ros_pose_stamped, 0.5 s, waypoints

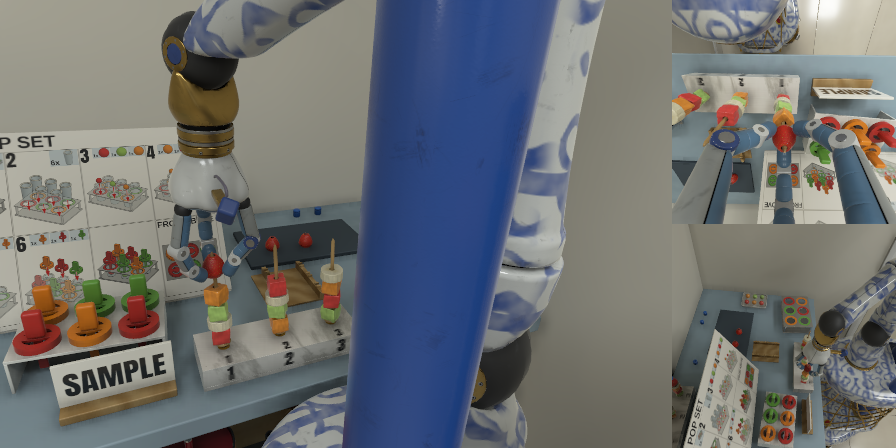R 334 160 161, 7 -1 -100, 49 87 3, 24, tips 0 -18 147, 18 10 147, -18 11 146. Base. Camera -178 248 438, 82 -41 -40, -43 -90 5
pose: {position: {x: 0.3343, y: 0.1605, z: 0.1608}, orientation: {x: 0.255, y: 0.966, z: 0.006, w: 0.037}}
gripper: {position: 0.0240}
thumb: {thumb_x: 0.0000, thumb_y: -0.0184, thumb_z: 0.1471}
index: {index_x: 0.0176, index_y: 0.0102, index_z: 0.1470}
middle: {middle_x: -0.0184, middle_y: 0.0107, middle_z: 0.1463}
base: {forward: 0.0000, left: 0.0000, turn_left: 0.000}

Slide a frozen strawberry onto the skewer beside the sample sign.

pose: {position: {x: 0.3337, y: 0.1599, z: 0.1458}, orientation: {x: 0.255, y: 0.966, z: 0.007, w: 0.038}}
gripper: {position: 0.0274}
thumb: {thumb_x: 0.0000, thumb_y: -0.0205, thumb_z: 0.1471}
index: {index_x: 0.0187, index_y: 0.0107, index_z: 0.1469}
middle: {middle_x: -0.0195, middle_y: 0.0109, middle_z: 0.1464}
